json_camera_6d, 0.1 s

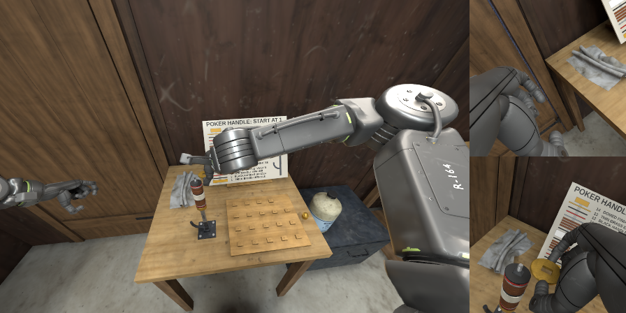R -84 57 446, -36 74 57, -11 -64 76, 14, tips 14 21 90, 14 57 92, 5 38 53, -8 35 47, -18 35 43. L -457 143 495, 34 75 57, -5 62 -78, 26, tips 13 -13 91, 13 -66 91, 6 -37 63, -8 -33 55, -18 -33 50. Base. Camera 623, 0 -78 -62
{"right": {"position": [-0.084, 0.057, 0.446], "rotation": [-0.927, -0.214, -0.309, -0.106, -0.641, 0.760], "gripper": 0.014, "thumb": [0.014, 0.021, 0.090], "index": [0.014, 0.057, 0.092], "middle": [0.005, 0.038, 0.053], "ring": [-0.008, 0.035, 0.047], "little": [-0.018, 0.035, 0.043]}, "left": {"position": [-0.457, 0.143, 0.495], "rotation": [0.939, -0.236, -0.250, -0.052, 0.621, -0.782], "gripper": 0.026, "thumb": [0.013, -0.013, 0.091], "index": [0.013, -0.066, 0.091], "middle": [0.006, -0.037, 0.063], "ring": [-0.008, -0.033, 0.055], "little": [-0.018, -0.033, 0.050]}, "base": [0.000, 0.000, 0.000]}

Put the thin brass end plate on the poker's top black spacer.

{"right": {"position": [-0.088, 0.058, 0.446], "rotation": [-0.927, -0.212, -0.310, -0.106, -0.644, 0.757], "gripper": 0.000, "thumb": [0.015, 0.026, 0.089], "index": [0.016, 0.050, 0.089], "middle": [0.005, 0.038, 0.053], "ring": [-0.009, 0.035, 0.047], "little": [-0.018, 0.035, 0.042]}, "left": {"position": [-0.458, 0.143, 0.495], "rotation": [0.939, -0.236, -0.250, -0.052, 0.621, -0.782], "gripper": 0.025, "thumb": [0.013, -0.014, 0.091], "index": [0.013, -0.066, 0.092], "middle": [0.006, -0.037, 0.063], "ring": [-0.009, -0.034, 0.055], "little": [-0.018, -0.033, 0.050]}, "base": [0.000, 0.000, 0.000]}
